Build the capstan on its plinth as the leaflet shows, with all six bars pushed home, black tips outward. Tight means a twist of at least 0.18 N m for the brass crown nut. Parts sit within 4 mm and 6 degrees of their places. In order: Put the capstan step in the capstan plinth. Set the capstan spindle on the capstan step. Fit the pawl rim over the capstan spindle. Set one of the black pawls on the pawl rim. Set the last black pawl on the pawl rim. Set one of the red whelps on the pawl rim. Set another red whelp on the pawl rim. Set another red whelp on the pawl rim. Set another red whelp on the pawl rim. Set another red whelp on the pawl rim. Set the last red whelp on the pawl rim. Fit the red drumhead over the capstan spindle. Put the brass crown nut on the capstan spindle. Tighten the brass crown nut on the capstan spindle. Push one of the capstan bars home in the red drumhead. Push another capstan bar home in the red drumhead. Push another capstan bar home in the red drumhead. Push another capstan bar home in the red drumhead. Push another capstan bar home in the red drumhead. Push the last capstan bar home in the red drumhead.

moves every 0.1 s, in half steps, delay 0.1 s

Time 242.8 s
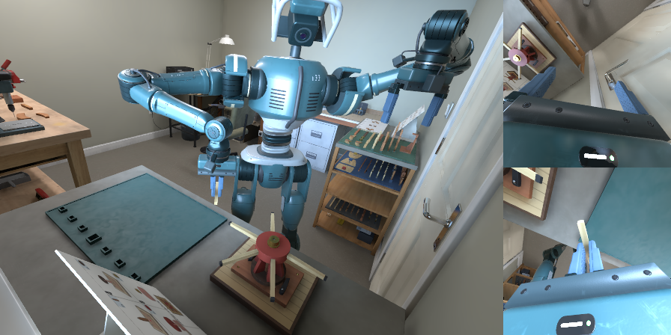C527 R487605402500600500400500495009e419535431 L606534399501600501599499512110e658493452

R623470442500560500500e605498395
R623472445498560499500
R624476447498560499500
R626480448500560500500
R625490446500560500500
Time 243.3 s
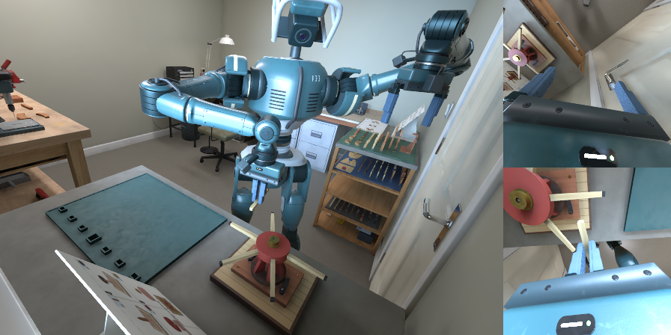C527 R523596387499600500415500552009e453536402 L606534399501600501599499512110e658493452

R623502445498560499500
R610518443498556499500
R588532444498548499500
R546544453498536499500
R506552464498524499500
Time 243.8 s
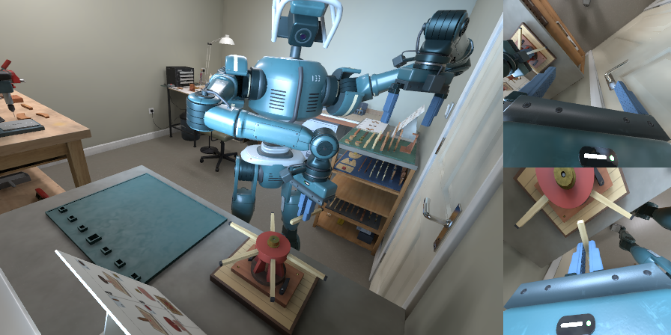C527 R551599373499600501449499586009e481540396 L606534399501600501599499512110e658493452

R487554475498512499500
R487546490498506499500
R495528497
hold
hold
